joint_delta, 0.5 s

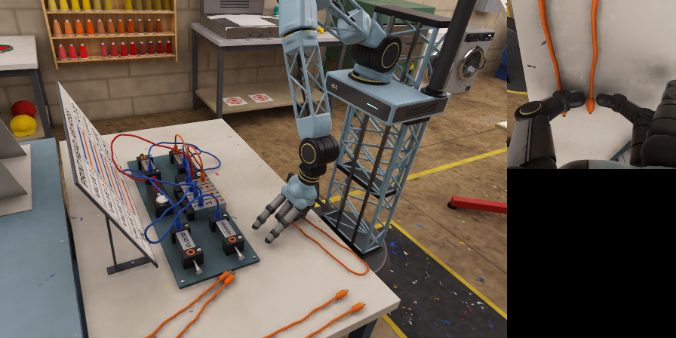R joints -4 58 35 114 103 -39 -94, 575 274 9, 8 -13 -99, 98 18 5, 15, tips 0 -22 157, 30 124 157, 0 17 158, -30 123 158. Torso joints 640. Base. Camera 1157 931 746, -46 -71 -54, -87 49 8

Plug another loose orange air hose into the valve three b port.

R498504496499493503505498t500501501i500501499m500501501r500502499
